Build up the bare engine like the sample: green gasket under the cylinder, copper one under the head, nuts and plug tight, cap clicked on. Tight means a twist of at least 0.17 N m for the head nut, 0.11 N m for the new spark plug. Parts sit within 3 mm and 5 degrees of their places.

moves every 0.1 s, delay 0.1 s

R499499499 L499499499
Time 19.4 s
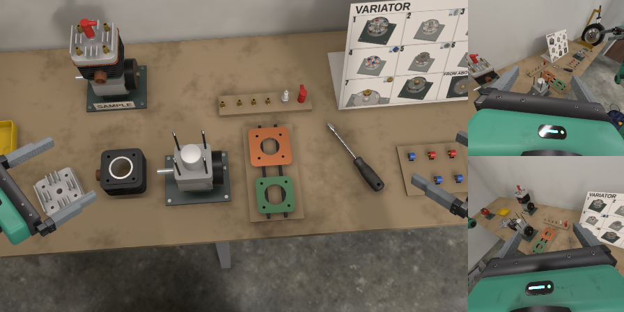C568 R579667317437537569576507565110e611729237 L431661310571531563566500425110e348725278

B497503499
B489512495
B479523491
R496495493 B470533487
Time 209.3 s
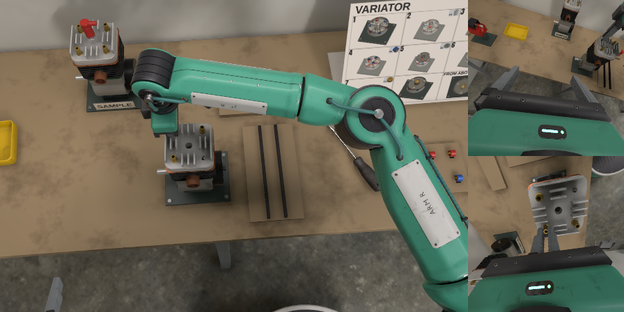C568 R461715351500600500506500400009e552663331 L407685266485564575598500519110e399721167

R502499500500480500500
R501499499500462500500
R501499499500453501500
R501500499500452501500
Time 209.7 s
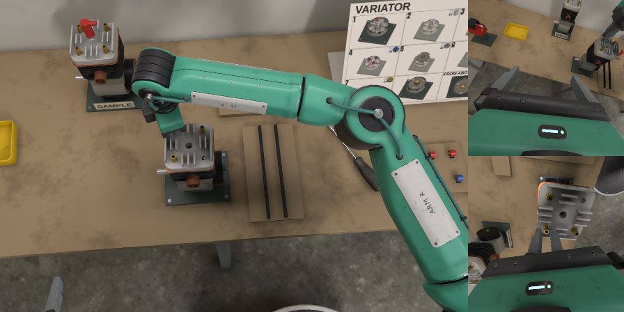C568 R461715351501600500541500409017e552663332 L407685266485564575598500519110e399721167

R502499500500452500500
R502499500501455500483
R501499499500471500500
R501499499500490501500
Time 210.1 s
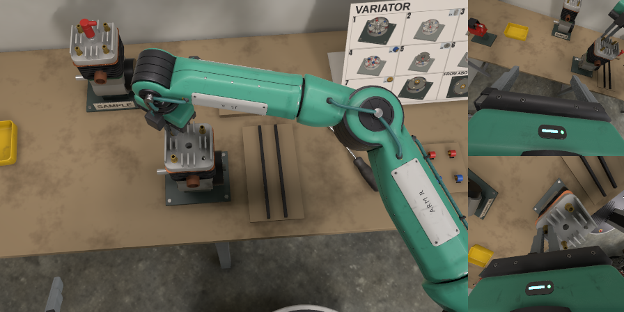C568 R461715351501600501588500452009e552665332 L407685266485564575598500519110e399721167

R501500499500503501500
R501500499500508500500
R501499499500507500500
hold
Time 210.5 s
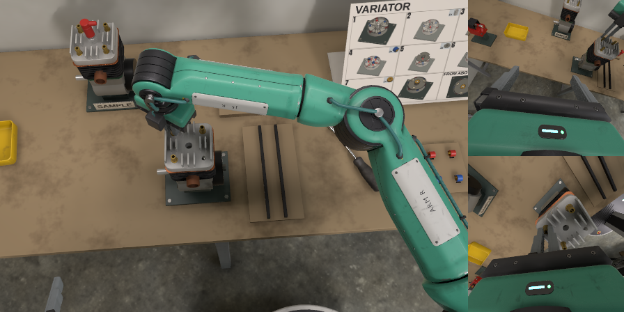C568 R461715351500600500587500450009e553665332 L407685266485564575598500519110e399721167

hold
R501499499500506500500
R501499499500511500500
R501499499500513500500
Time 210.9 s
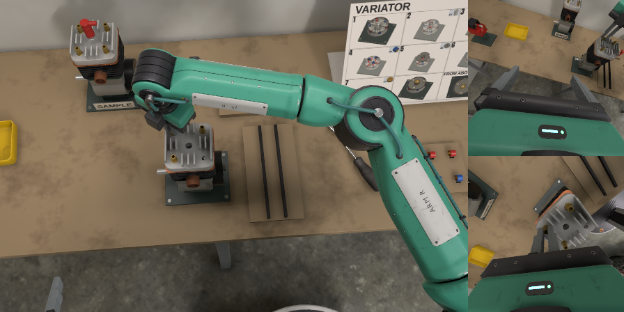C568 R461715351501600500583500444009e553665332 L407685266485564575598500519110e399721167

R501499499500514500500
R501499499500514500500
R501499499500514501500
R501499499500514501500
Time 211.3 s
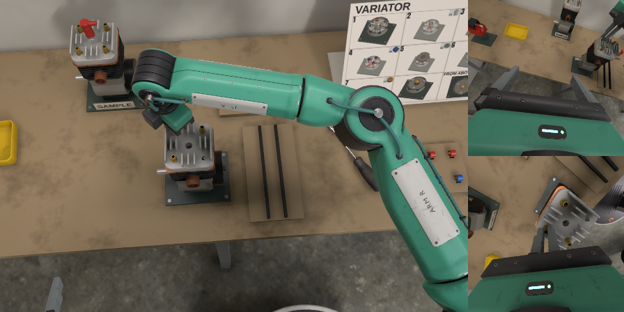C568 R461715351501600501571500429009e552665332 L407685266485564575598500519110e399721167

R501499500500514500500
R501499500500514500500
R501499500500514500500
R501499500500514500500
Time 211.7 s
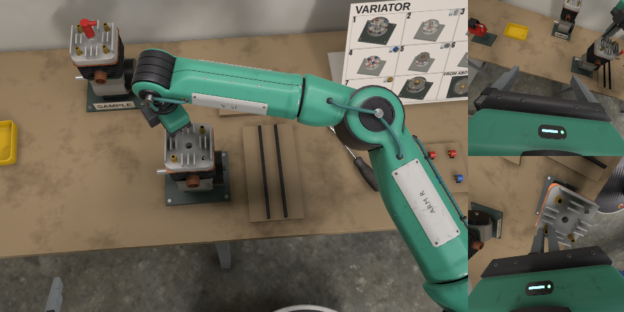C568 R461715351501600500555500417009e552664332 L407685266485564575598500519110e399721167

R501499500500513501500
R501499500500511501500
R501499500500508500500
R501499500500505500500
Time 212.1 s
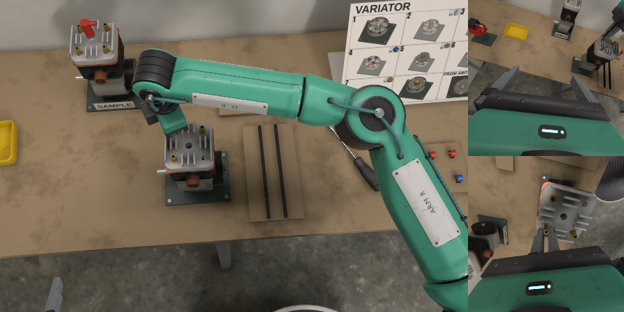C568 R461715351500600500542500409009e553664332 L407685266485564575598500519110e399721167

R501499500500505500500
R501499500500505501500
R501499500500505501500
R502499500500498500500
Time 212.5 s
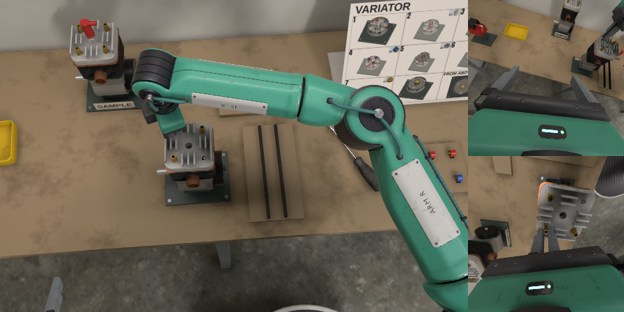C568 R461715351501600500536500407009e552664332 L407685266485564575598500519110e399721167

hold
hold
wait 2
R501499500500504500500
R501499500500509500500
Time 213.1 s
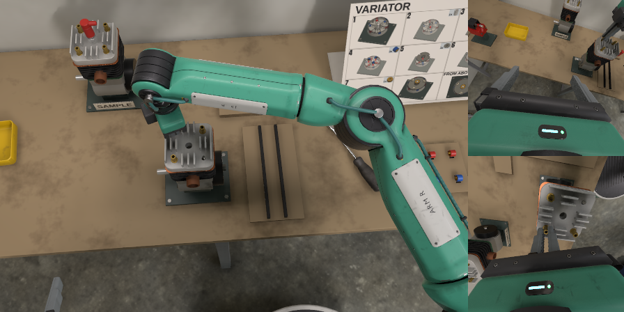C568 R461715351501600500537500407009e553664332 L407685266485564575598500519110e399721167

R501499500500512500500
R501499500500512500500
R501499500500512500500
R501499500501511500500
